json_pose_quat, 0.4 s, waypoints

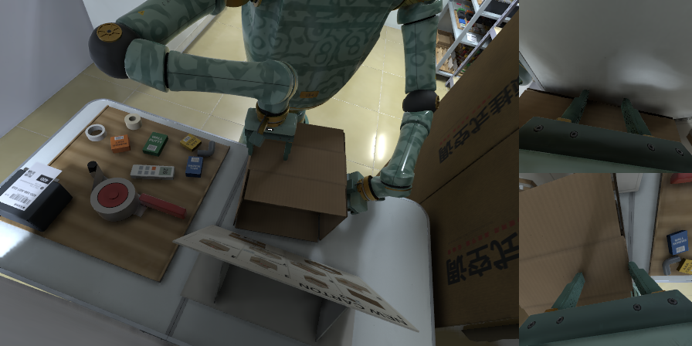R 368 -181 189, 4 8 -100, -36 -93 -9, 79. L 441 10 17, -23 -59 -77, 93 -36 -1, 59. Base. Camera 771 -353 723, -53 21 -82, 20 97 12
{"right": {"position": [0.368, -0.181, 0.189], "rotation": [0.043, -0.982, 0.182, -0.012], "gripper": 0.079}, "left": {"position": [0.441, 0.010, 0.017], "rotation": [0.188, 0.776, 0.533, -0.280], "gripper": 0.059}, "base": [0.000, 0.000, 0.000]}

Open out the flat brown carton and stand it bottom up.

{"right": {"position": [0.385, -0.138, 0.167], "rotation": [0.025, -0.982, 0.185, -0.006]}, "left": {"position": [0.451, 0.031, 0.042], "rotation": [0.258, 0.733, 0.502, -0.379]}}
